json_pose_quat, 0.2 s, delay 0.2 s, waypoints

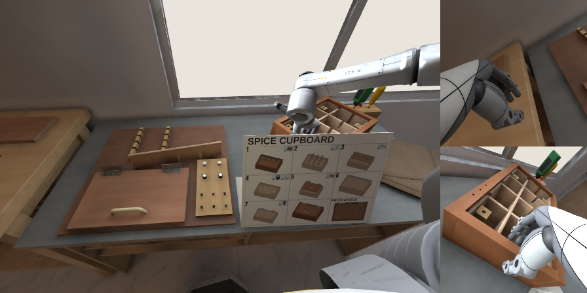R 562 -448 92, 0 0 -100, 36 -93 0, 41, tips 14 22 134, 26 80 136, 7 80 136, -11 44 71. L 567 531 222, 0 0 -100, -100 -8 0, 24, tips 15 -30 134, 26 -70 135, 6 -70 136, -11 -44 71. Base. Head -13 46. Camera 133 -18 585, 67 -16 -72, -23 -97 0
{"right": {"position": [0.562, -0.448, 0.092], "rotation": [0.001, -0.984, -0.180, 0.001], "gripper": 0.041, "thumb": [0.014, 0.022, 0.134], "index": [0.026, 0.080, 0.136], "middle": [0.007, 0.080, 0.136], "ring": [-0.011, 0.044, 0.071]}, "left": {"position": [0.567, 0.531, 0.222], "rotation": [0.000, -0.736, 0.677, 0.002], "gripper": 0.024, "thumb": [0.015, -0.030, 0.134], "index": [0.026, -0.070, 0.135], "middle": [0.006, -0.070, 0.136], "ring": [-0.011, -0.044, 0.071]}, "base": [0.000, 0.000, 0.000], "head": [-0.228, 0.802]}

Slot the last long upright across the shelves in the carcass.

{"right": {"position": [0.561, -0.448, 0.089], "rotation": [0.001, -0.984, -0.181, 0.001], "gripper": 0.040, "thumb": [0.014, 0.025, 0.134], "index": [0.026, 0.078, 0.136], "middle": [0.007, 0.078, 0.135]}, "left": {"gripper": 0.025, "middle": [0.006, -0.071, 0.135], "ring": [-0.011, -0.044, 0.070]}, "base": [0.000, 0.000, -0.001], "head": [-0.216, 0.803]}
